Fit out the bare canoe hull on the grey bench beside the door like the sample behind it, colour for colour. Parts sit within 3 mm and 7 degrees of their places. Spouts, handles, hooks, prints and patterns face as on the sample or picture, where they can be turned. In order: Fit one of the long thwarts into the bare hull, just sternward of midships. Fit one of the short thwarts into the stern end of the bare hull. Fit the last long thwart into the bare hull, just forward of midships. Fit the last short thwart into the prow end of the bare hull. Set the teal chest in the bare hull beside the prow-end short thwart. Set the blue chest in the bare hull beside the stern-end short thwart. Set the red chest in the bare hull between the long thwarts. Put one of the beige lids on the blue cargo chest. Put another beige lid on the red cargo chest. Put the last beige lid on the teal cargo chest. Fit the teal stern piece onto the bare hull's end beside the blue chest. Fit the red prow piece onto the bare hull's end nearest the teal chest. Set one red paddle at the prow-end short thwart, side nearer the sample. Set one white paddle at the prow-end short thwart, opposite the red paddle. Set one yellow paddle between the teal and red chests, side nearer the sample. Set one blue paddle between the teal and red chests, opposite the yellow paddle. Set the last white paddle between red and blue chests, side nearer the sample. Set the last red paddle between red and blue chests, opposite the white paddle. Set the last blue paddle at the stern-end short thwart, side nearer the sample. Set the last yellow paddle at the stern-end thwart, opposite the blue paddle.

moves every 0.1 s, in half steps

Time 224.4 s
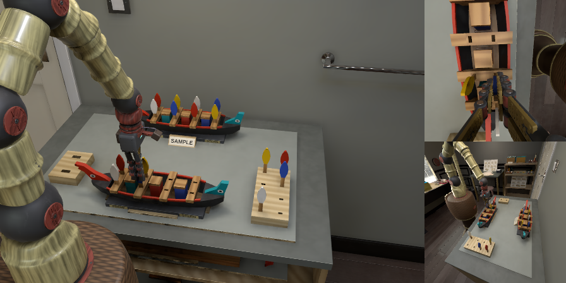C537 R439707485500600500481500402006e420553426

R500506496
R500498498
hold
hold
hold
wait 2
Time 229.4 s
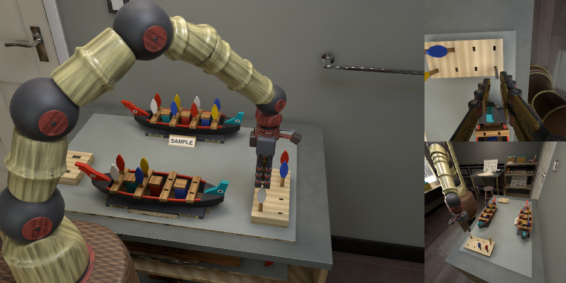C537 R537698467500600500481500402020e467566422

R500508498
R504522496
R506536496
R504540496
R498540498
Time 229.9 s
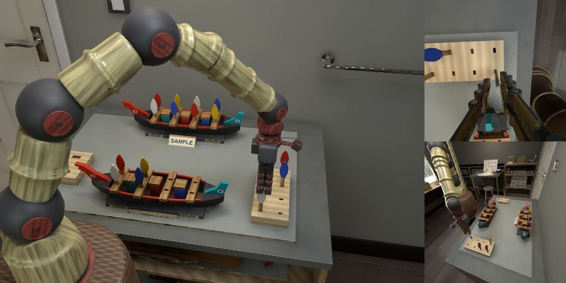C537 R539704467500600500481500402020e470570424

R496536498
R496526498
R498516498
R498508498
hold
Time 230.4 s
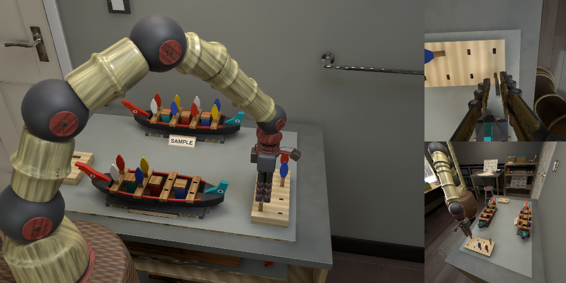C537 R539713467500600500481500402020e472573425

R498496498
hold
hold
hold
R498496498500500500480
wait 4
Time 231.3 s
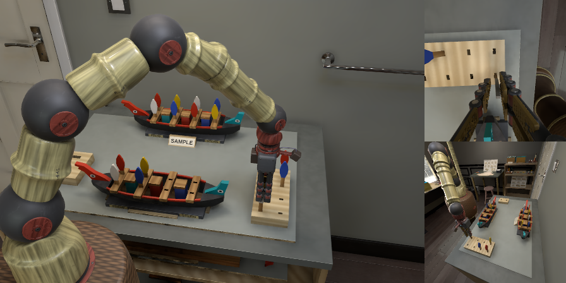C537 R539713467500600500481500402015e473573425

hold
hold
hold
hold
hold
R496490498
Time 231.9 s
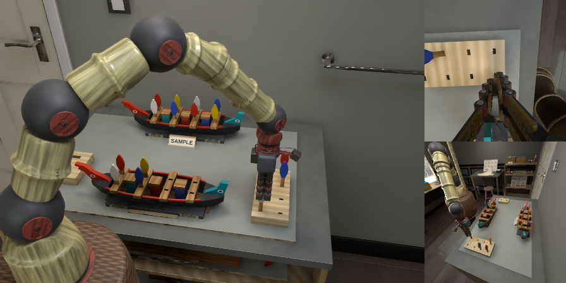C537 R539713467500600500481500402006e473573425

R496480498
R498470498
R498464498
R498456498
R498450500
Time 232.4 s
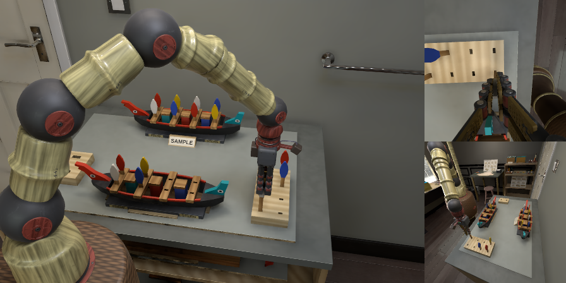C537 R539706467500600500481500402006e470570423

R498448498
R498450498
R498458498
R498470500
R498480500
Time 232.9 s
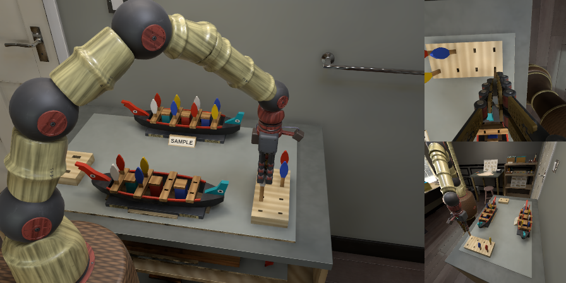C537 R539695467500600500481500402006e466565421

hold
R498494498
hold
hold
R494480498
R488460502
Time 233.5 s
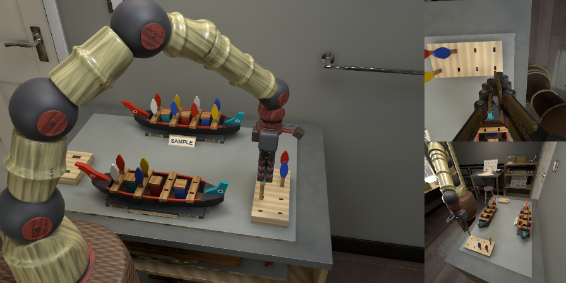C537 R539693467500600500481500402006e465564421

R468438509
R444430516
R427432522
R415444529
R409458531
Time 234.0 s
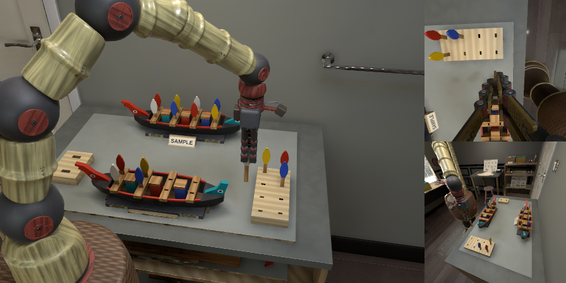C537 R524677472501600500481500402006e451554418

R407468531
R405476531
R401482533
R399490533
R399496533
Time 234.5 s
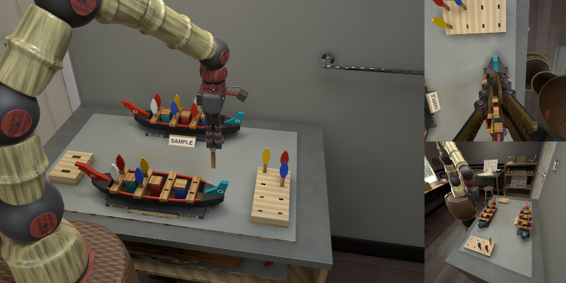C537 R498672481501600500481500402006e437547416

R401504533
R403514533
R405524531
R409534531
R421546525
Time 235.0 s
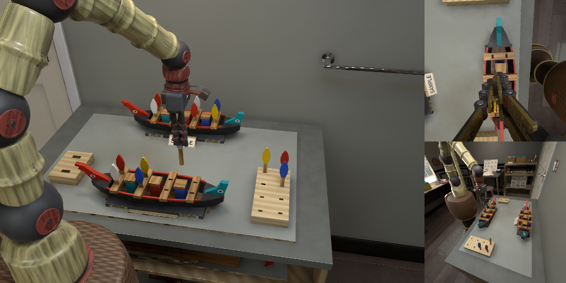C537 R473677490500600499481499402006e428546418

R441552520
R464554509
R484552503
R496540498502498500500
R500528498
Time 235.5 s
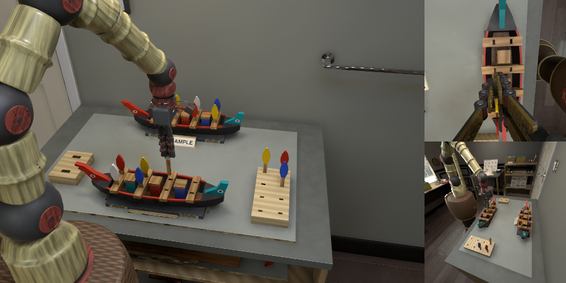C537 R464691493500600500482500402006e428551424

R500512498
hold
R498496498
hold
hold
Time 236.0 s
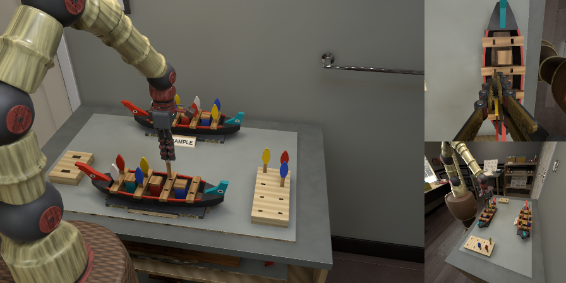C537 R464693493500600500482500402006e428551425

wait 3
R500500498
R500504498
R500508498
R500508498
R500508498
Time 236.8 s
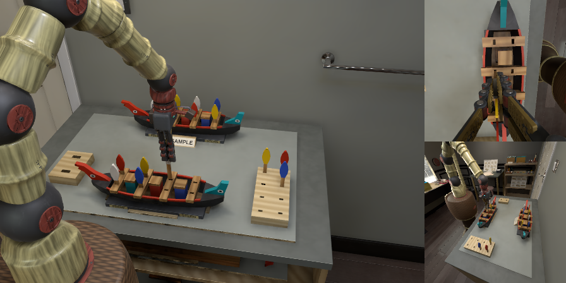C537 R464694493500600500482500402006e429552426

R500508498
R498508496
R498508496
R498508498
R500508498
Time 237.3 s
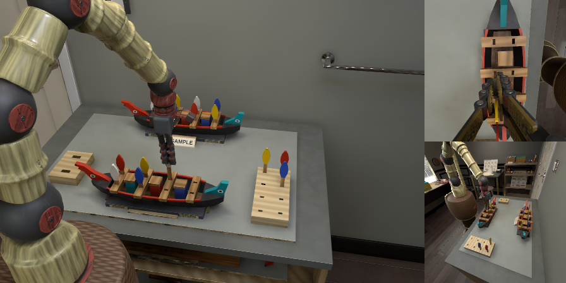C537 R464697493500600500482500402006e430553428

R500508498
R500508498
R498508498
R498508498
R500508498
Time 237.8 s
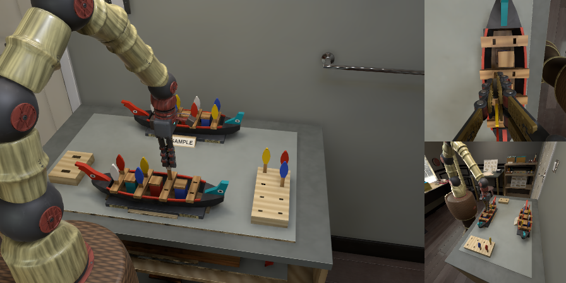C537 R464700493500600500482500402006e431555429

R500508498
R498508498
R498508498
R500508496
R500510496
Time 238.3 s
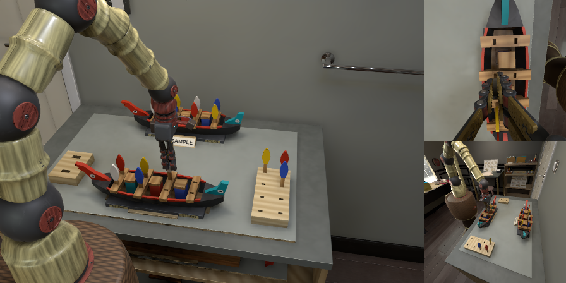C537 R464703493500600500482500402006e431556431

R498508498
R498508498
R500508498
R500508498
R498508498
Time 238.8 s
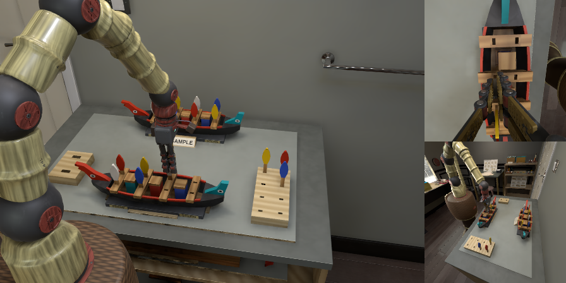C537 R464707493500600500482500402006e432557433

R498508498
R500496498
hold
hold
R498498498
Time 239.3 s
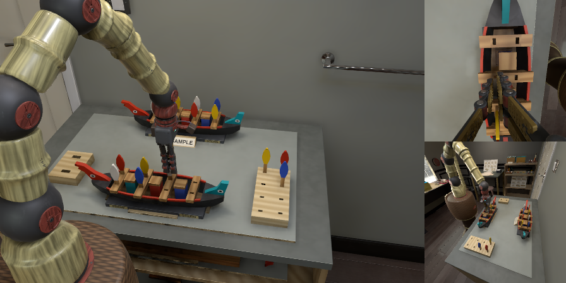C537 R464707493500600500482500402006e432558433

hold
hold
R498496496500500500514
hold
hold
hold
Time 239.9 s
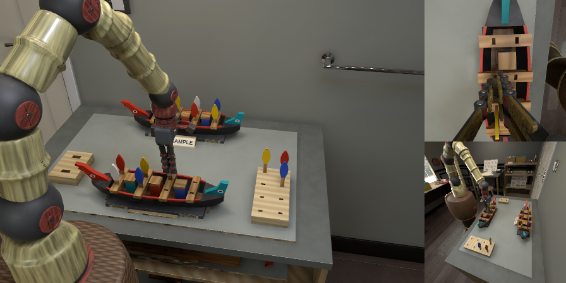C537 R464707493500600500482500402008e432558433

hold
hold
R500496498
R500480498
R500460500
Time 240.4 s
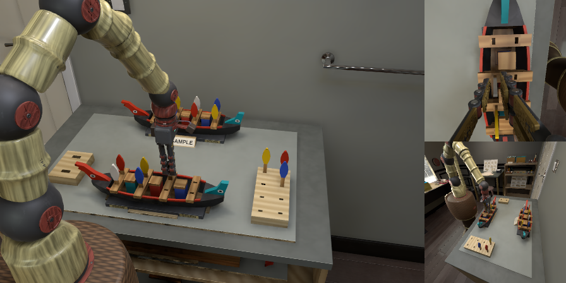C537 R464706493500600500482500402020e432557432

R510434502
R522420501
R554432508
R586458513
R605478519
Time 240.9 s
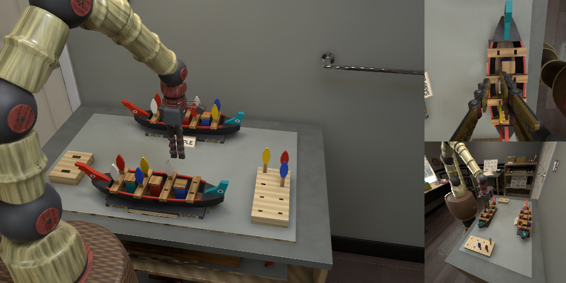C537 R472690494500600500482500402020e433553427

R609486518
R607488516500502500500
R605490515
R605492515
R605496517
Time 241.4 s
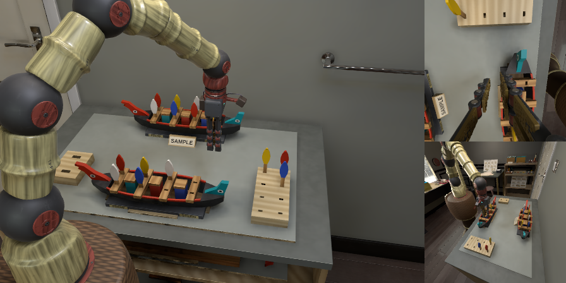C537 R504687500499600500481500402020e448560433

R605498519
R605500517
R603502517
R603504517
R603508517
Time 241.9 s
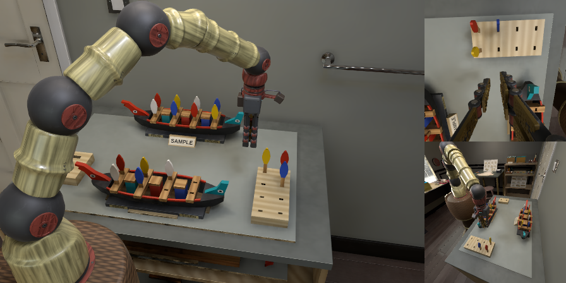C537 R533688506499600500481499402020e465573440

R601510517
R595514517
R585516515
R570520512
R552522508
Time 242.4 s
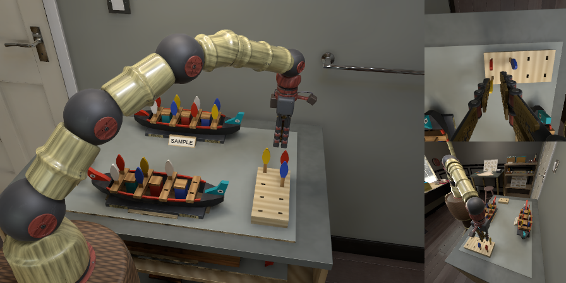C537 R556693510499600499481499402020e481592446

R530522503
R512520500
R500510500
hold
hold
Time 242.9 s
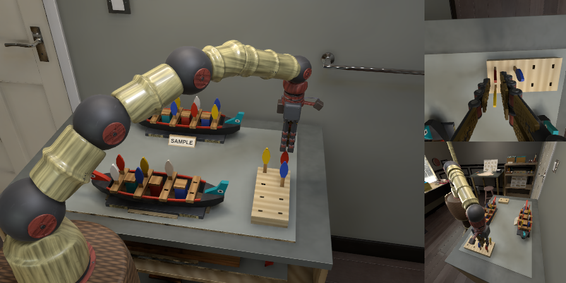C537 R563698511500600500481500402020e484598447

hold
R496510498
R496524498
R494536498
R496538500
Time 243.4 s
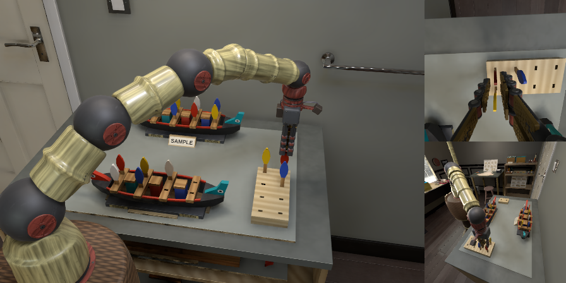C537 R562703512500600500481500402020e485601448

R496538498
R496536496
R496526496
R496516498
R498504498
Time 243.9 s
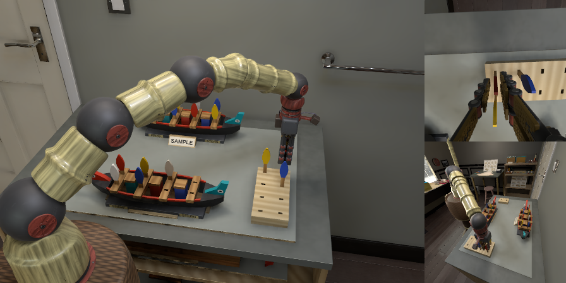C537 R562712512500600500481500402020e486605449

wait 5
R496496498
hold
hold
R496494498
hold
hold
R498496496500502500480
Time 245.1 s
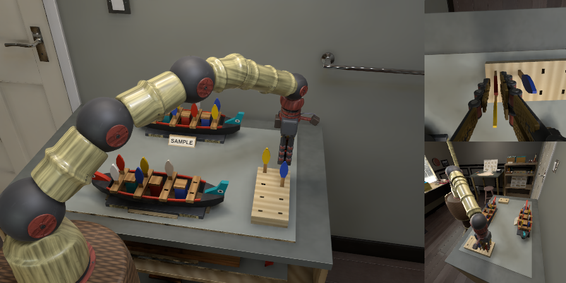C537 R562713512500600500481500402020e486605449

hold
hold
hold
hold
hold
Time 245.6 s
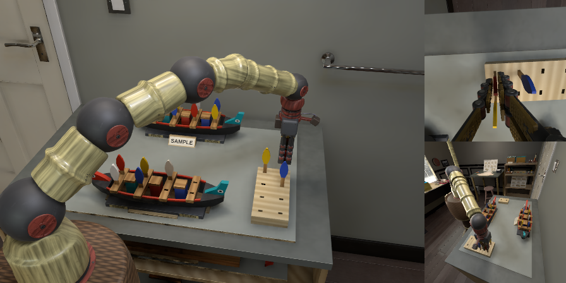C537 R562713511500600500481500402006e486605449

hold
hold
R496490498
R496478498
R496468498
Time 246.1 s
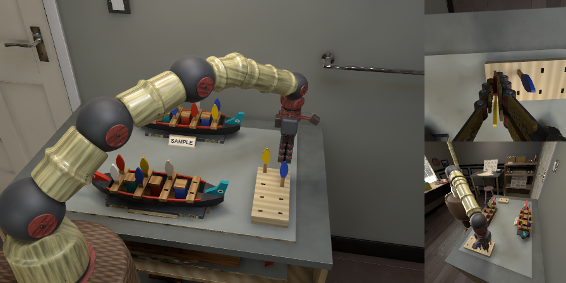C537 R562712511500600500481500402006e486604449

R498462498
R498458498
R498450498
R496448498
R496450498
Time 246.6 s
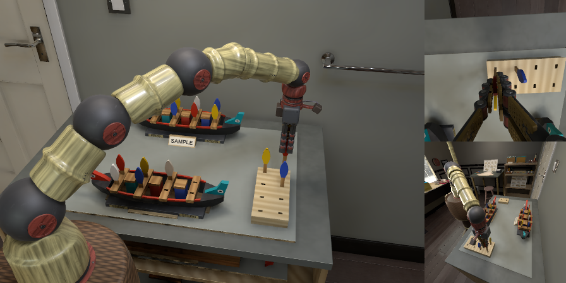C537 R562702512500600500481500402006e484599447

R496458496
R498468498
R498480498
R498490498
hold
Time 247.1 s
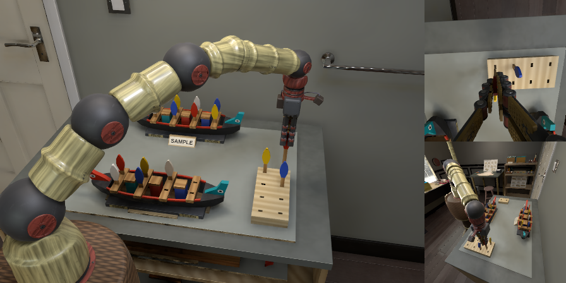C537 R562694512500600500481500402006e483596447

hold
R492478496
R482458493
R460438487
R435434480
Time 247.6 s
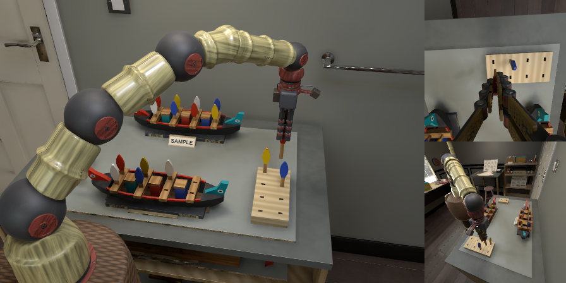C537 R558687510500600500481500402006e480589445

R417438475
R407450471
R403460471
R403468471498498502500
R401474469
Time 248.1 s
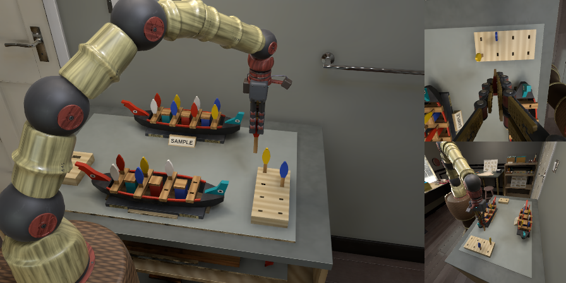C537 R532675502501600500481500402006e462567436

R399478469
R397482467
R397486469
R397490469
R397494469
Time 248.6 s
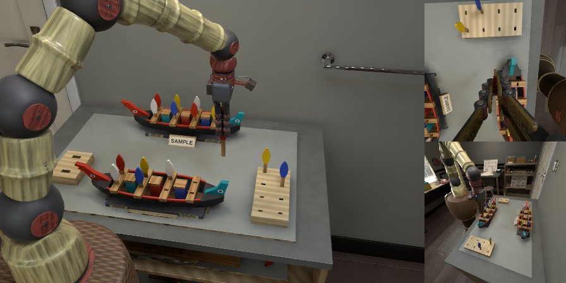C537 R508671495501600500481500402006e445553426

R397500469
R397504467
R397508469
R399514469
R401522469
